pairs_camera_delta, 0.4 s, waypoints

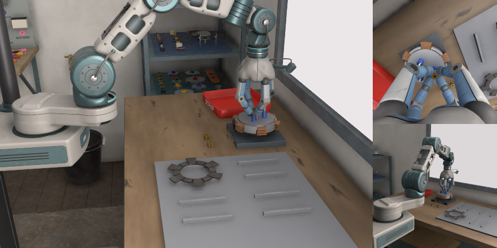R 203 -48 1261, 1 91 41, -91 18 -37, 15, tips 0 -17 157, 17 0 157, 0 17 157, -17 0 158. Base. Camera 582, -2 -91 -41

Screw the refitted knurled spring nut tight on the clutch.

position x=-1 y=-4 z=-3 rotation rx=-0.8 ry=-45.0 rz=-20.2 grip=+8 thumb thumb_x=+0 thumb_y=-4 thumb_z=+0 index index_x=+4 index_y=+0 index_z=+0 middle middle_x=+0 middle_y=+4 middle_z=+0 ring ring_x=-4 ring_y=+0 ring_z=+0 | base forward=+0 left=+0 turn_left=+0.0
